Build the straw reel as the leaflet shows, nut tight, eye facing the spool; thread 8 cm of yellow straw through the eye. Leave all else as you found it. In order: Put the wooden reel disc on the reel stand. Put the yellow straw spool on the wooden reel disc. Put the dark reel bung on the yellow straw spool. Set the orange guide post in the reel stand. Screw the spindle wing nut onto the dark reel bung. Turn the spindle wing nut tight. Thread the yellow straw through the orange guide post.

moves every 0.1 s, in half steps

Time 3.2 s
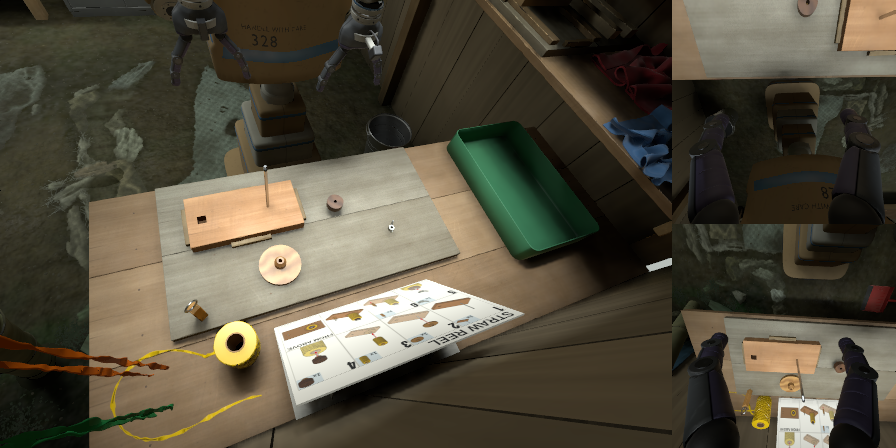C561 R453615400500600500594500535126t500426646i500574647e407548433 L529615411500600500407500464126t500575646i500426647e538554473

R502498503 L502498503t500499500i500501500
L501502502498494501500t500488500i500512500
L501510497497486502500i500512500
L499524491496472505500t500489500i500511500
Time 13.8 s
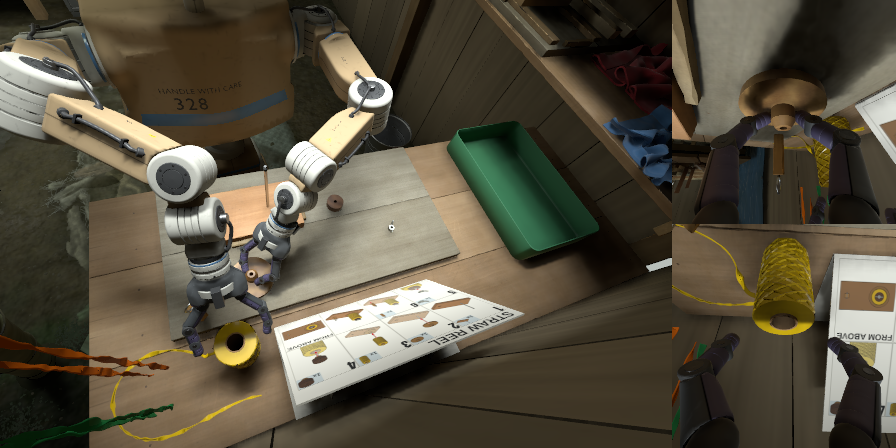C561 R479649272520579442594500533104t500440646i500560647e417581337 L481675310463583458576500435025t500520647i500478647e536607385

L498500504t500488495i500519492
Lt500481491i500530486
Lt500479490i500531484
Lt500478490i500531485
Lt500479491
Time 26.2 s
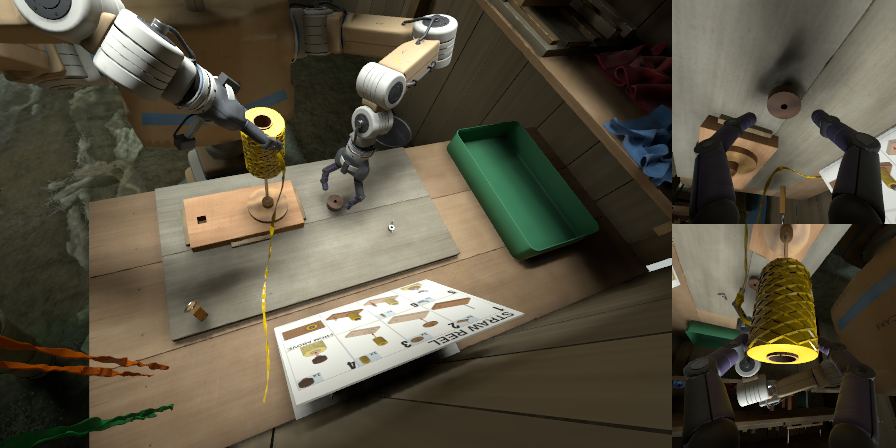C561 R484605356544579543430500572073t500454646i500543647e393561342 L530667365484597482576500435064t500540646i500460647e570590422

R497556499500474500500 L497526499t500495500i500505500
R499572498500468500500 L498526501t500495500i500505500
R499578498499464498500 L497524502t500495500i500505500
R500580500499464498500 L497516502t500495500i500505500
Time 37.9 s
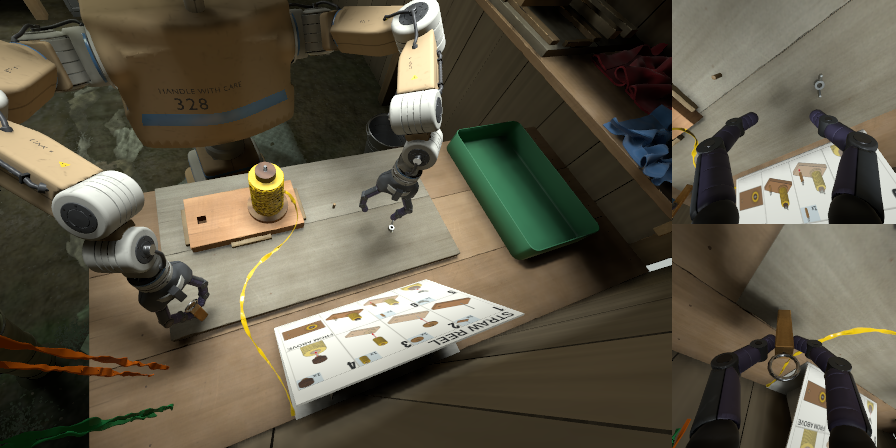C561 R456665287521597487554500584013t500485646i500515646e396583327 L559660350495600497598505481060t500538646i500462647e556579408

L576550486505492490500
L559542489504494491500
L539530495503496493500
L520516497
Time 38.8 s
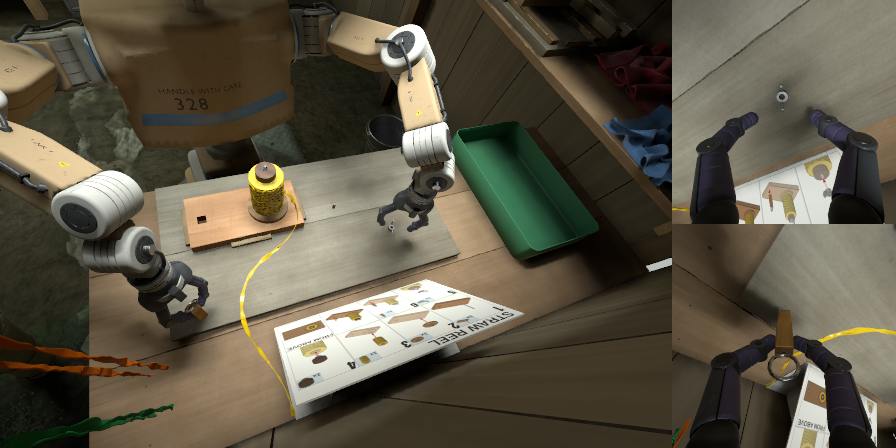C561 R456665287521597487554500584013t500485646i500515646e396583327 L571669348500600500599500485060t500538646i500462647e553587400

L497502502t500488500i500512500
L495510503
L495522503500498500500t500487499i500513499
L495534503t500487499i500513499
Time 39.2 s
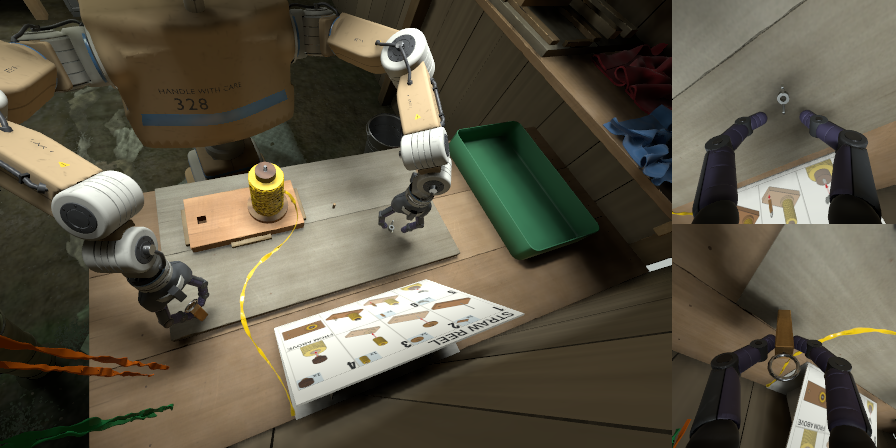C561 R456665287521597487554500584013t500485646i500515646e396583327 L571673348500600500599500485035t500525646i500474647e553589400

L497534502t500491500
L498524504t500494499i500509498
L498510504499500498500t500497500i500503500
Lt500497499i500503499
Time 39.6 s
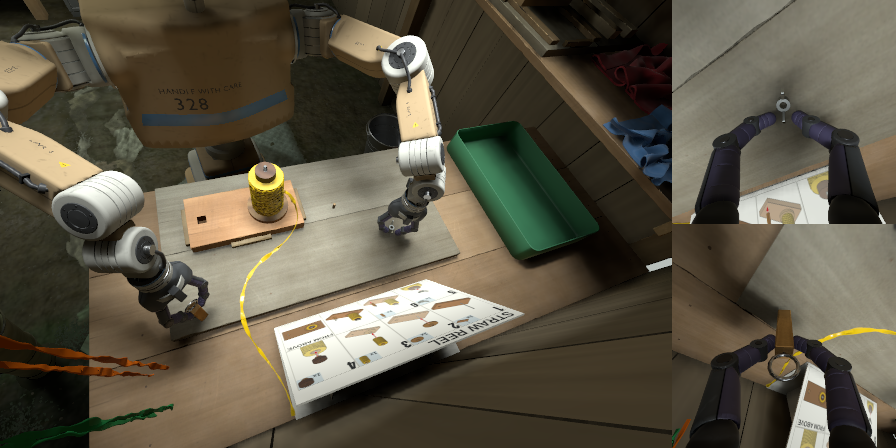C561 R456665287520597487554500584013t500485646i500515646e396583327 L570678348500600500599500485017t500517646i500483646e554592400

Lt500489496i500514495
Lt500498499i500503499
Lt500492497i500512496
Lt500503502i500497502
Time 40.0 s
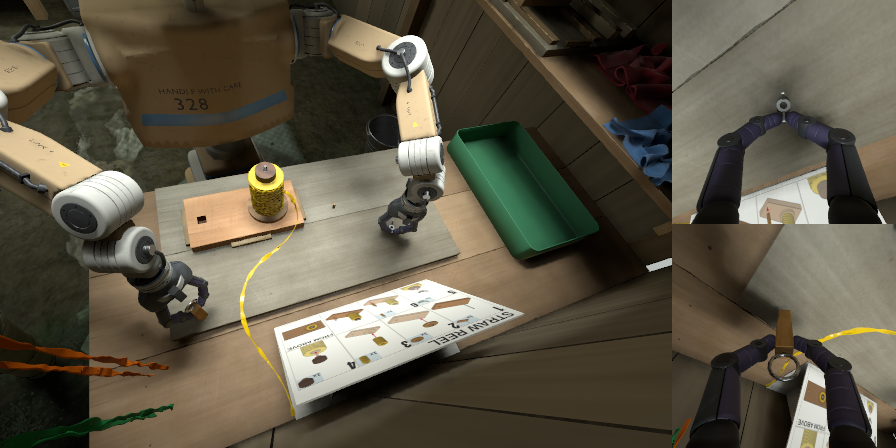C561 R456665287521597487554500584013t500485646i500515646e396583327 L570678348500600500599500485001t500510643i500492643e554592400

Lt500496499i500506498
Lt500507503i500492504
L496498505t500506502i500493503
Li500492503
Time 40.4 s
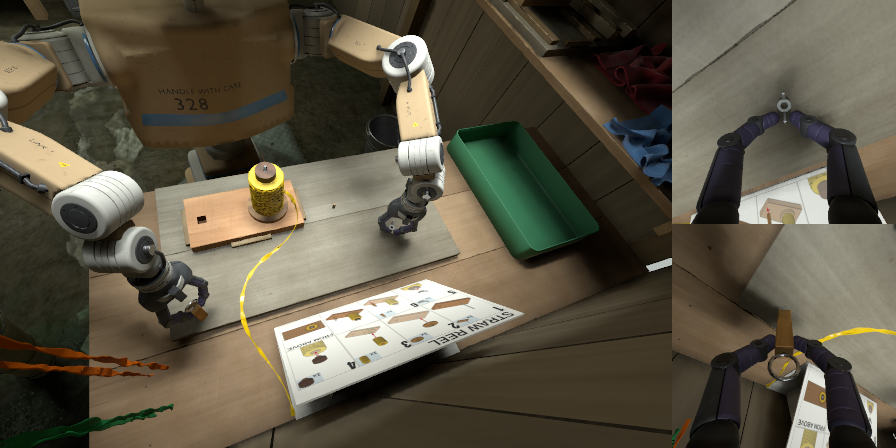C561 R456665287521597487554500584013t500485646i500515646e396583327 L570678348500600500599500485013t500515646i500486646e554592400

Li500497501
Lt500500501
Lt500495500i500505500
hold
Lt500494500i500505500
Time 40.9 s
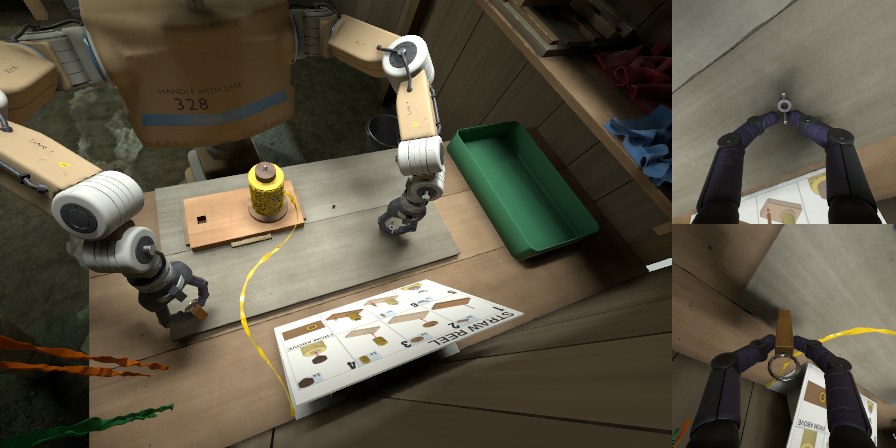C561 R456665287521597487554500584013t500485646i500515646e396583327 L570678348500600500599500485011t500514646i500486647e554592400

Lt500495500i500505500
Lt500495500i500505500
Lt500495500i500505500
Lt500497499i500505498
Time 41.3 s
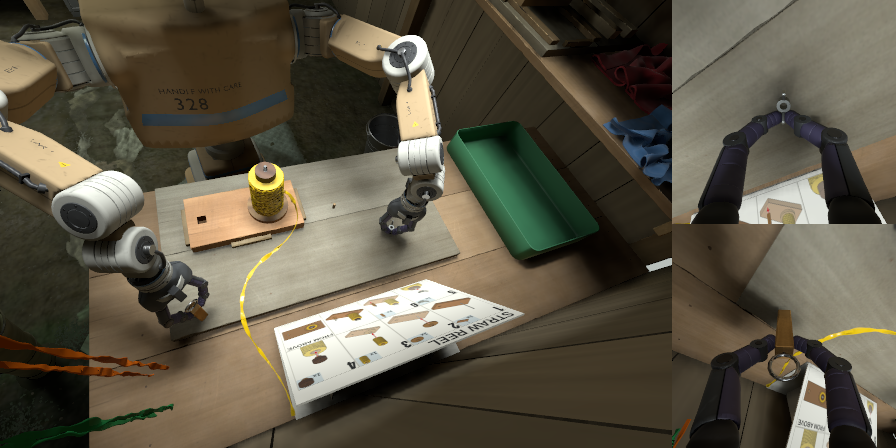C561 R456665287521597487554500584013t500485646i500515646e396583327 L570678348500600500599500485001t500508647i500491647e554592400

Lt500491495i500514493
Lt500486492i500522488
Lt500484491i500523487
Li500523487
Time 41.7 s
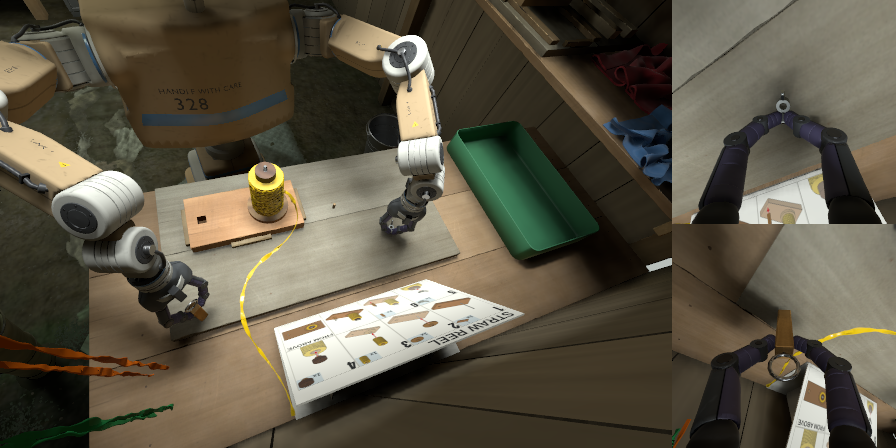C561 R456665287521597487554500584013t500485646i500515646e396583327 L570678348500600500599500485000t500506646i500492646e554592400

hold
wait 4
L497488502
L492478502
L479460504500504500500
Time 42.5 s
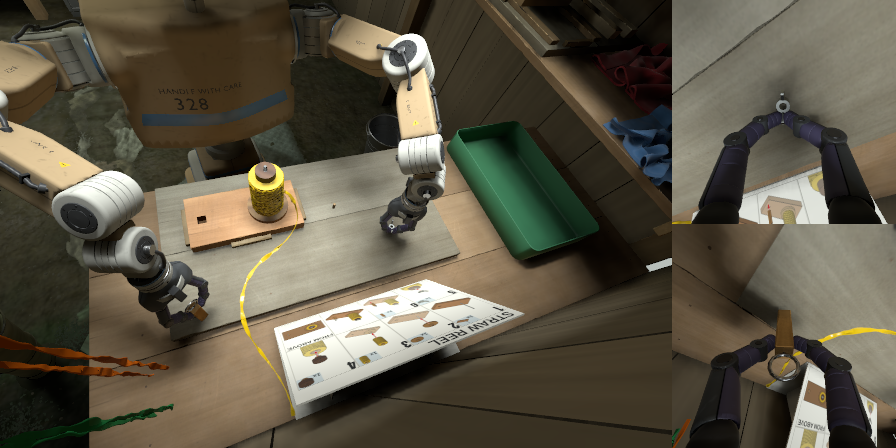C561 R456665287520597487554500584013t500485646i500515646e396583327 L570676348500600500599500485000t500506645i500492646e554591400

L462446507500508500500
L440436509502512499500
L421432509502516499500
L406434508501520502500
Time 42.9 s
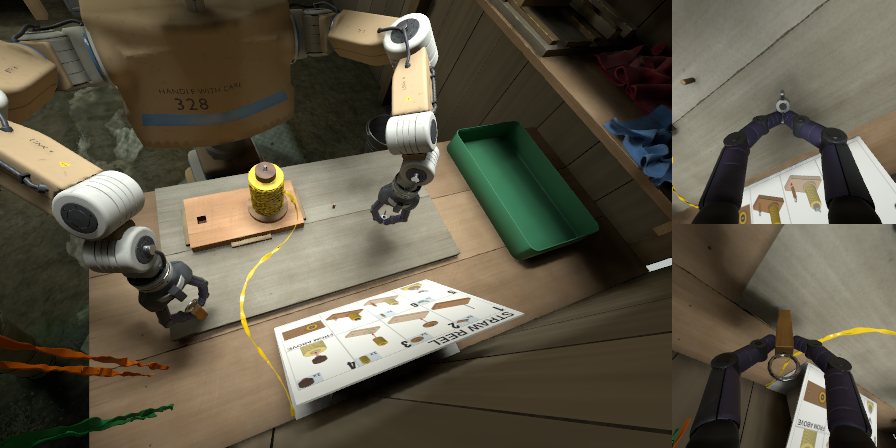C561 R456665287520597487554500584013t500485646i500515646e396583327 L559664348501600500597499477000t500506645i500492646e552582403

L401438511501522502500
L398440514501524502500e458446505
L398442514501526502500e453446503
L396440515501530502500
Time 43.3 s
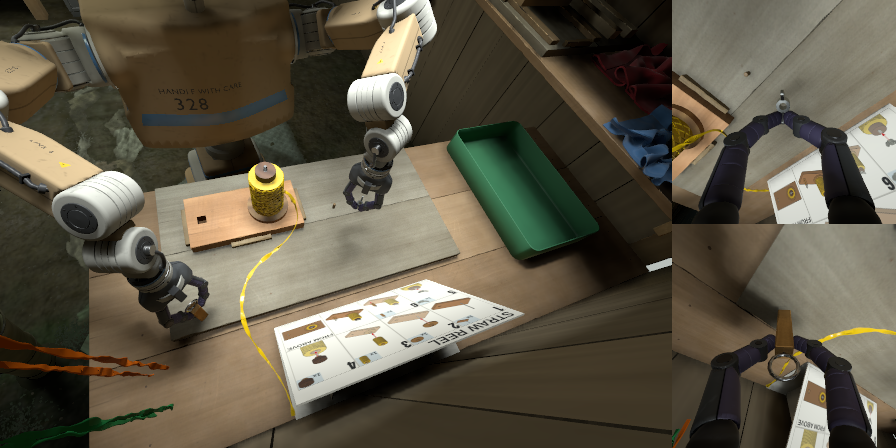C561 R456665287520597487553500584013t500485646i500515646e396583327 L538652350501600499592499461000t500506645i500492646e545571405

L398442514501534502500
L398444514501536502500e437456501
L398446514501538502500e434456503
L396446515501540502500
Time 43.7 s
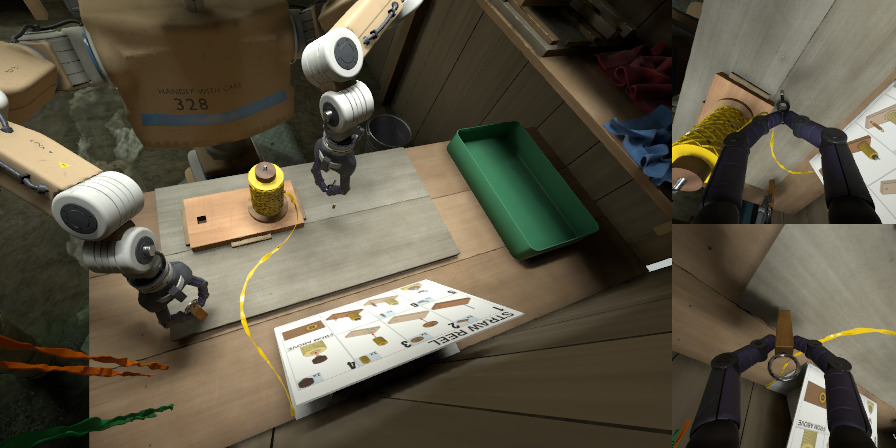C561 R455665287520597487554500584013t500485646i500515646e396583327 L517640352501600499579499439000t500506645i500492646e534561407

L396448515501542502500
L396450515501546502500
L400454512501548502500
L404460512501546502500
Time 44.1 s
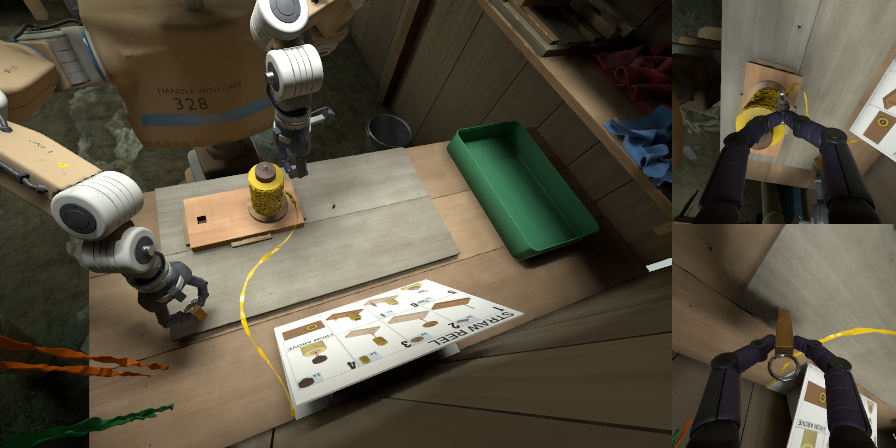C561 R455665287521597487554500584013t500485646i500515646e396583327 L496630355501600500556500417000t500506645i500492646e520555407

L413470511500542500500
L434480510500532500500
L459490506499520503500
L482496504499510503500
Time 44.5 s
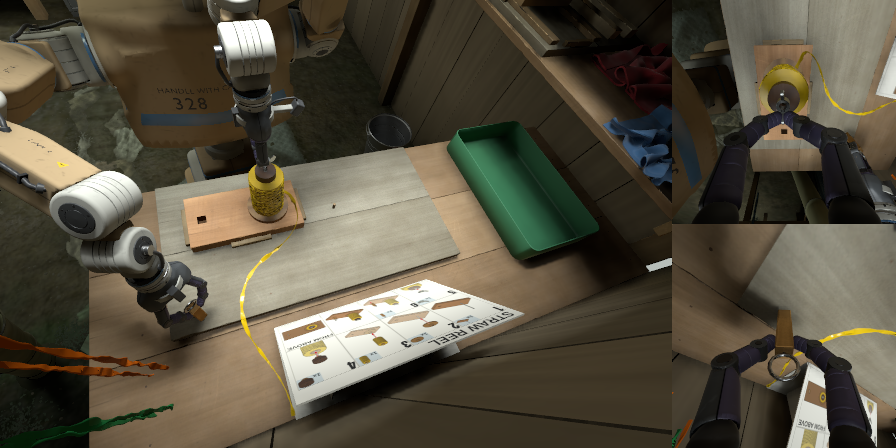C561 R455665287521597487554500584013t500485646i500515646e396583327 L482626356501600500535500406000t500506645i500492646e509554408

hold
hold
hold
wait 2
L502498503
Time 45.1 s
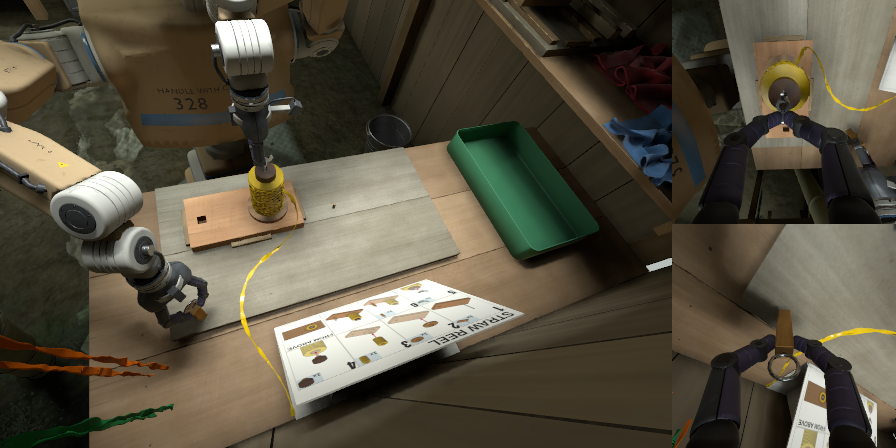C561 R455665287521597487554500584013t500485646i500515646e396583327 L481626356500600500533500406000t500506645i500492646e509554408

L504498502
hold
L502498503
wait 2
L500500504502500499500
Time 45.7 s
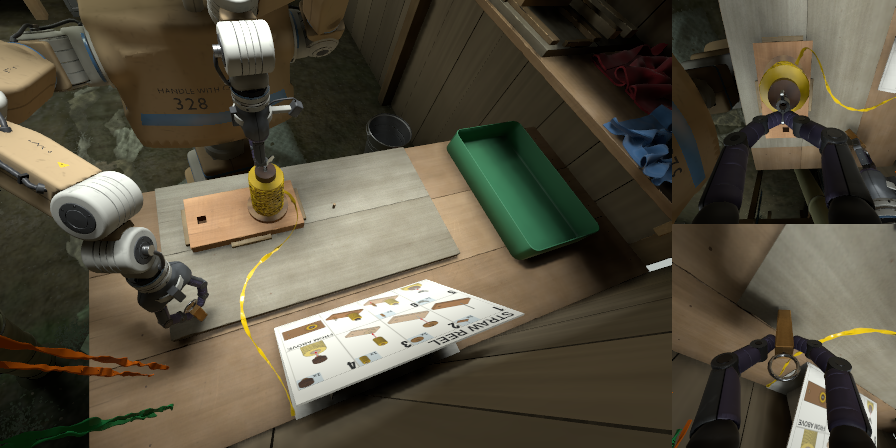C561 R455665287521597487554500584013t500485646i500515646e396583327 L481626356500600500533500406000t500506645i500492646e510554408

L501502502504500500500
L503504501506500501500
L503506501507500503500
L501508502
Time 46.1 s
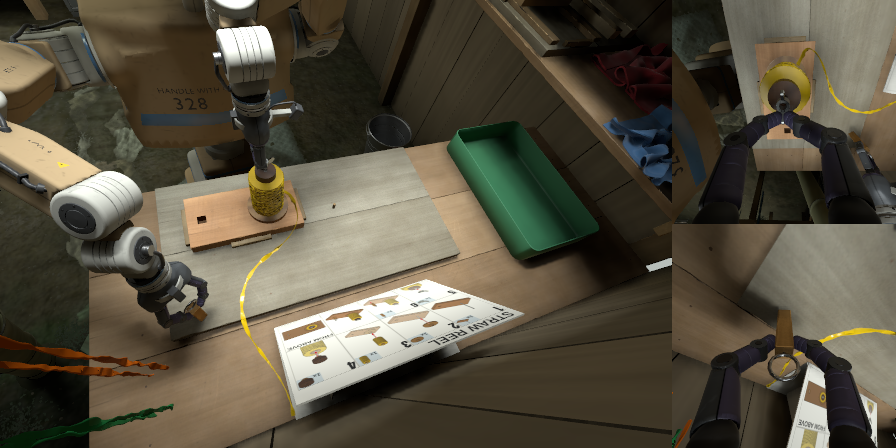C561 R455665287521597487554500584013t500485646i500515646e396583327 L481627356499600504533504406000t500506645i500492646e508555407

L501508502
L500508504
L500508504
L502506503
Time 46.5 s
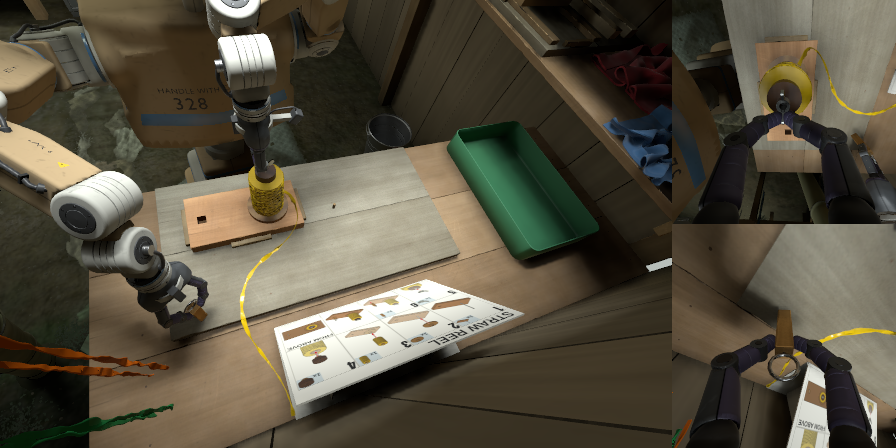C561 R455665287521597487554500584013t500485646i500515646e396583327 L481629356499600504533504406000t500506645i500492646e509556406

L502506503
L500504504
hold
L500498504
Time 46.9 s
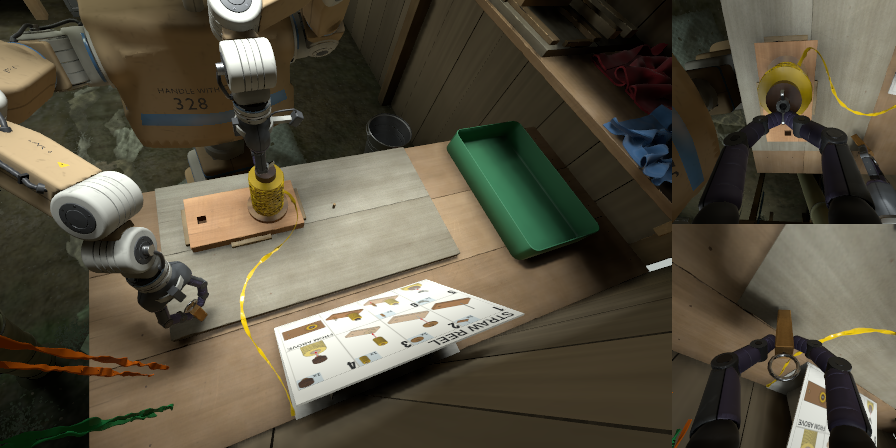C561 R455665287521597487554500584013t500485646i500515646e396583327 L481630356499600504533504406000t500506645i500493646e510556405

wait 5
Lt500491496i500515493
Lt500498499i500503499
Lt500502500i500498500
Lt500503500i500496500
Lt500508500i500492500
Lt500518500i500481500
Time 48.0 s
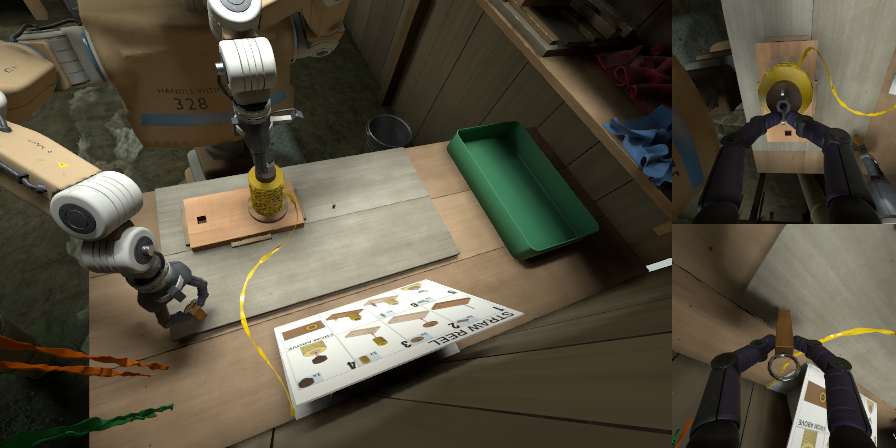C561 R455665287521597487554500584013t500485646i500515646e396583327 L481630356499600504533504406006t500511646i500489646e509556405

Lt500517500i500484500
Lt500511500i500489500
Li500496500
hold
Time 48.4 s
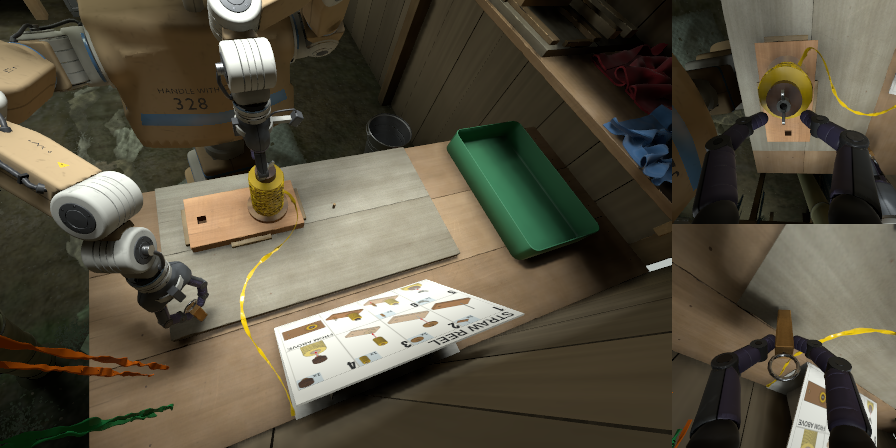C561 R455665287521597487554500584013t500485646i500515646e396583327 L481630356499600504533504406038t500528646i500473646e509556405

L496496509
L487492525494500499500
L481488538492500498500
L481492542
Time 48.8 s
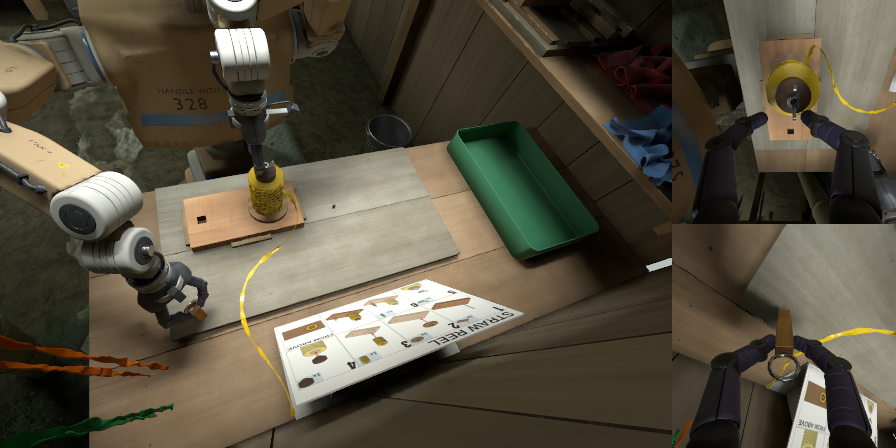C561 R455665287521597487554500584013t500485646i500515646e396583327 L479629360500600501533501406038t500528646i500473646e512554407

L489496540
L501498539500500500500t500498500
L513498537
L525498529t500496499
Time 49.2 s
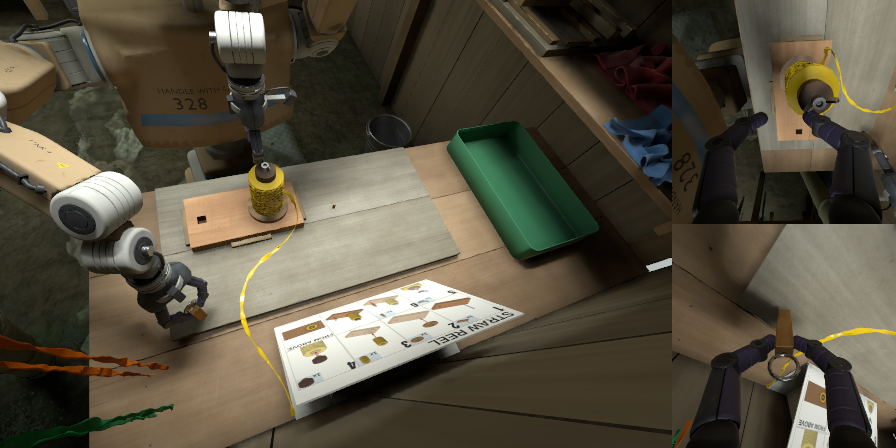C561 R455665287521597487554500584013t500485646i500515646e396583327 L478629367500600500533500406040t500530647i500473646e517553410

L535500518t500496499
L538500505
L534500491
L526498477
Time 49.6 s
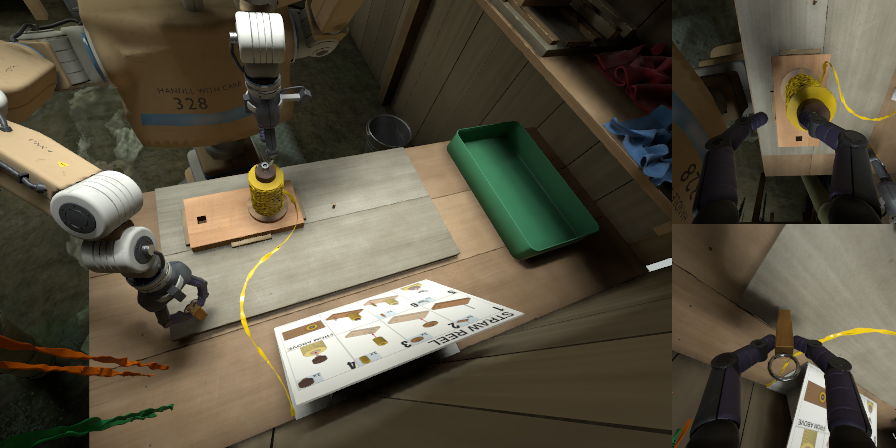C561 R455665287521597487554500584013t500485646i500515646e396583327 L485629368500600500533500406035t500524645i500473646e522553411

L514498470
L503498467t500503501
L488500470t500504501
L476500477t500505501
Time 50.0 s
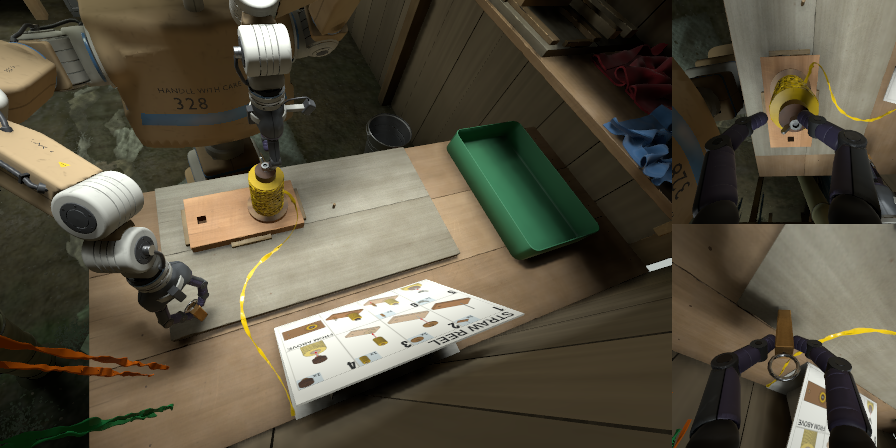C561 R455665287521597487554500584013t500485646i500515646e396583327 L487629362500600501533501406034t500524645i500473646e518554409

L467498488t500505501
L462498500
L466498514
L474498526
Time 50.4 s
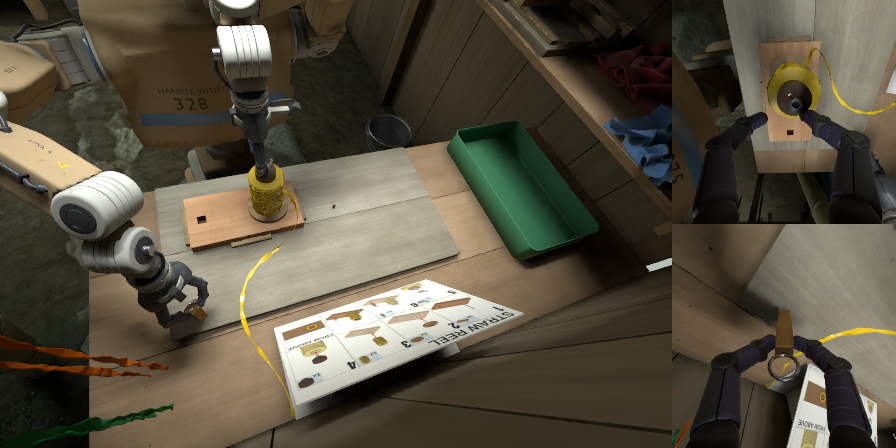C561 R455665287521597487554500584013t500485646i500515646e396583327 L480629360500600501533500406041t500531647i500473646e512555407

L484498536
L498498539t500497500
L511498538t500496499
L524500532t500495499
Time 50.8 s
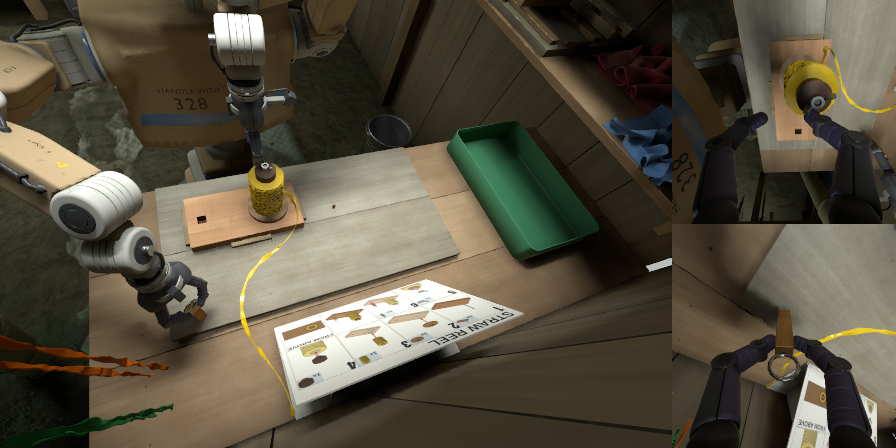C561 R455665287521597487554500584013t500485646i500515646e396583327 L478629366500600500533500406042t500531647i500473646e517554409

L533500522t500495499
L537498507t500496499
L536498494t500497500
L531498481t500499500
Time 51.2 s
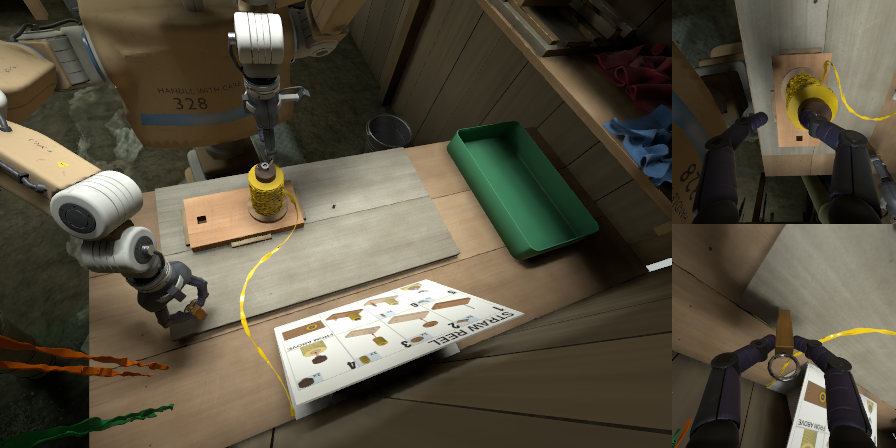C561 R455665287521597487554500584013t500485646i500515646e396583327 L485629368500600500533500406035t500524645i500473646e523554410

L518500472t500501500
L503500467t500503501
L492500468t500505501
L479498473t500506501
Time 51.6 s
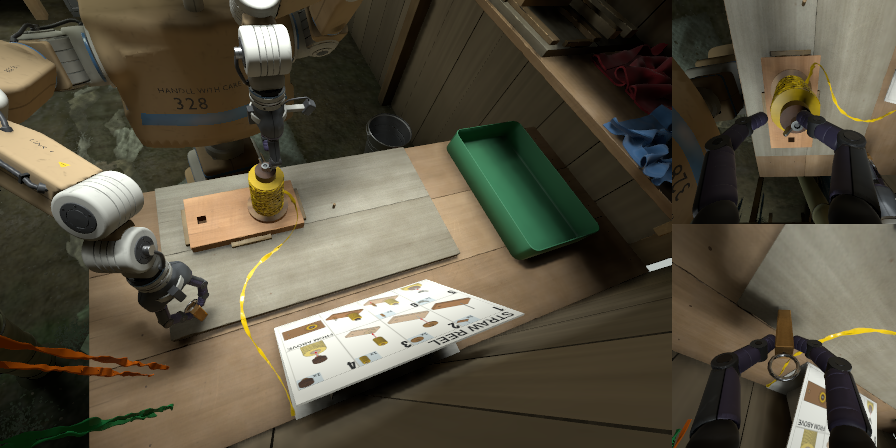C561 R455665287521597487554500584013t500485646i500515646e396583327 L487630361500600501533501406034t500524645i500473646e519555408

L469498484t500506501
L463498497
L464498510t500503501
L471498525
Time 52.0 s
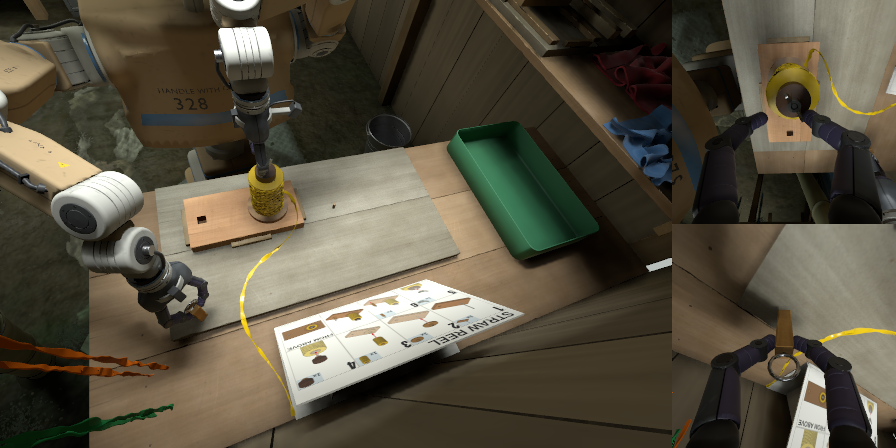C561 R455665287521597487554500584013t500485646i500515646e396583327 L480630359500600501534500406041t500531647i500473646e513555406

L482498535t500499500
L495498538t500497499
L509498537t500496499e527494514
L521500534t500495499
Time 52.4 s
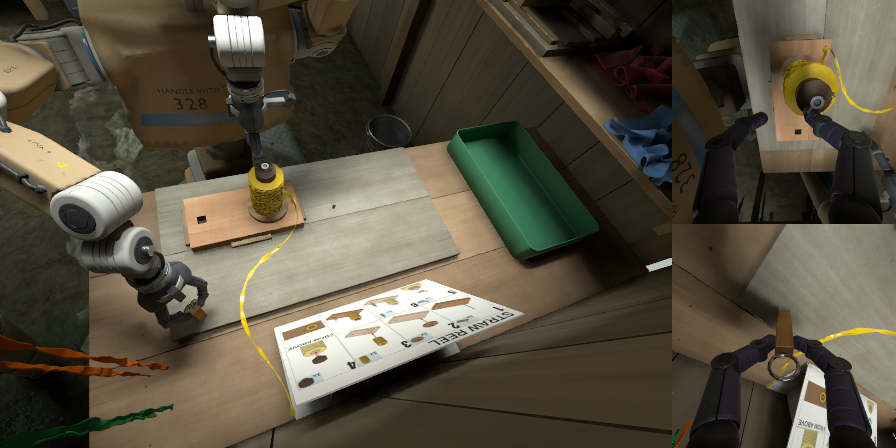C561 R455665287521597487554500584013t500485646i500515646e396583327 L478630366500600500533500406042t500532647i500473646e517554408

L529500524t500494499
L537498510t500495499
L537498496t500497499
L532498483t500499500
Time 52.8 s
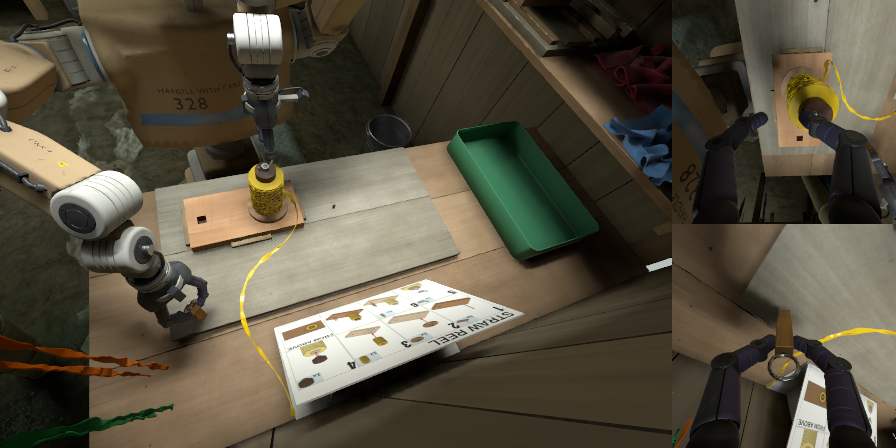C561 R455665287521597487554500584013t500485646i500515646e396583327 L485630368500600500533500406035t500525645i500473646e522554410

L522500475
L509500469t500503501
L494500468t500504501
L480498472t500505501
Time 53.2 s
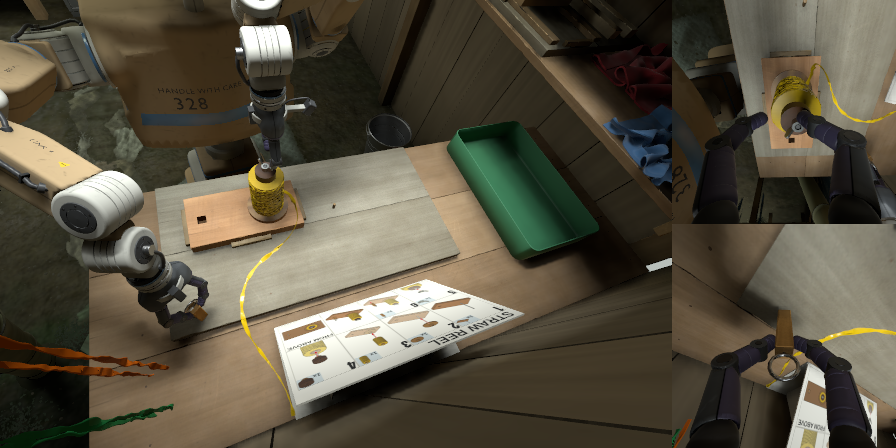C561 R455665287521597487554500584013t500485646i500515646e396583327 L487630363500600501533501406034t500523645i500473646e519555408

L470498481t500506501
L464498494t500505501
L463498509
L469498522
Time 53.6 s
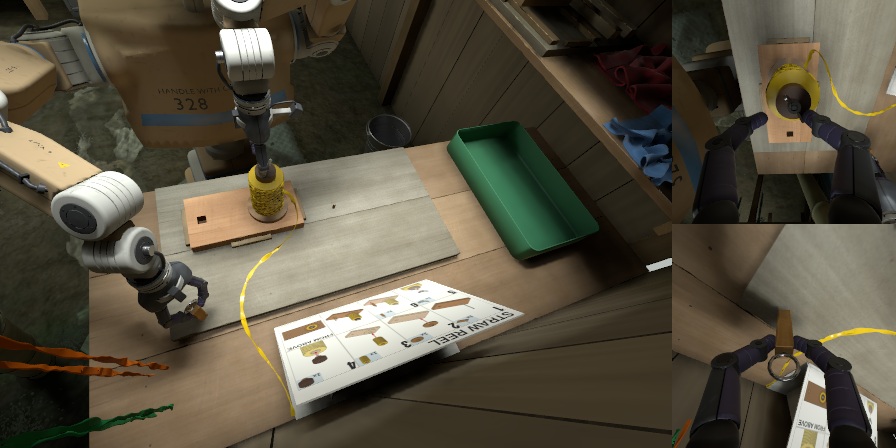C561 R455665287521597487554500584013t500485646i500515646e396583327 L480630360500600501534500406041t500530646i500473646e513556406

L478498530
L493498537t500498500
L505498539t500497500
L519500535t500495499
